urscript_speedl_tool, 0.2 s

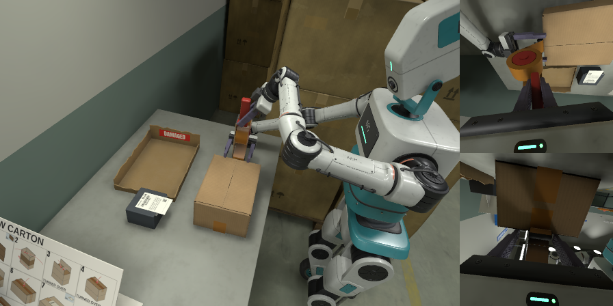R 109 766 938, -22 -8 -97, 98 0 -22, 89. L 109 592 946, -44 85 28, -22 20 -96, 22. Base. Camera 911, 6 62 78, 99 -10 0

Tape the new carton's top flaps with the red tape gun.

speedl(in_tool([0.000, 0.000, 0.000, 0.00, 0.00, 0.00]), a=5) # right
rq_move(77) # right
speedl(in_tool([-0.019, 0.034, -0.032, 0.13, -0.01, -0.08]), a=5) # left
rq_move(255) # left
set_base([0.000, 0.000, 0.00])
